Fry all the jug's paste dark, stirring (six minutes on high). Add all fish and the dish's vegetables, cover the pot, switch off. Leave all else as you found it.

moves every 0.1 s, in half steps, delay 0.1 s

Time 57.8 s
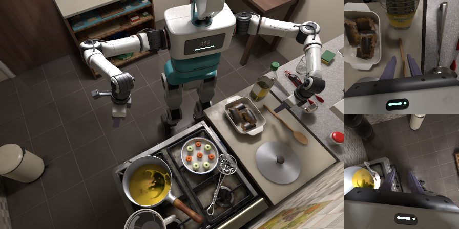C562 R437708355469595496490501600045e414666416 L642753393489598514581500559040e662681457

L495554507
L495548507
L497536506
L497524504
L498516502
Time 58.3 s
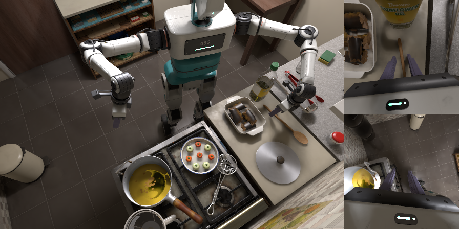C562 R437708355469595496490501600045e414666416 L641766395489598514581500559040e663686458

L498512502
L500508502
hold
hold
L500500500500500500461
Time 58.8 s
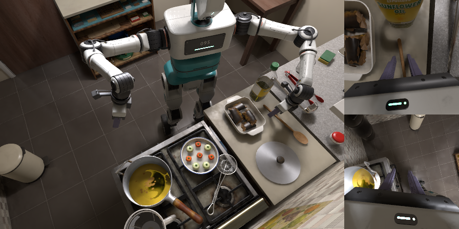C562 R437708355469595496490501600045e414666416 L640768395489598514581500559040e663687458

hold
hold
hold
hold
hold
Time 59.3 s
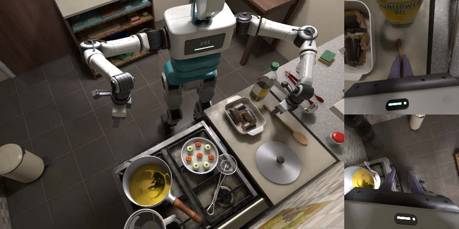C562 R437708355469595496490501600045e414666416 L640768395489598514581500559011e663687458

hold
hold
L500482500
L500464498
L495446495500496502500
